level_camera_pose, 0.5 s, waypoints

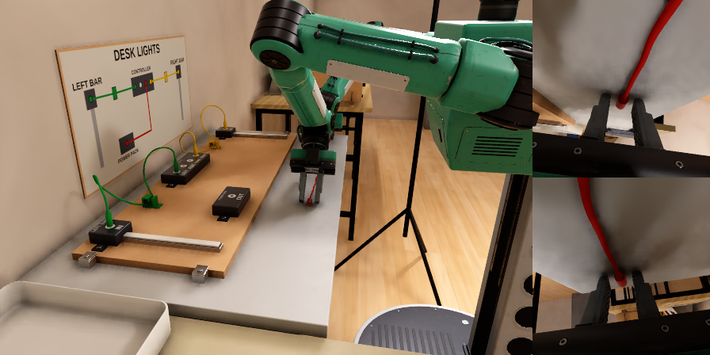R 217 409 1420, 15 71 69, -98 1 21, 26. L 100 410 885, -15 70 -70, 98 0 -21, 26. Base. Camera 425, 0 37 93, 100 1 0
R554602605515571569402501521026 L525602471485570430598500479026 B500500500

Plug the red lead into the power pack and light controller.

R554602605515571569402501521005 L525603471484570431598500478005
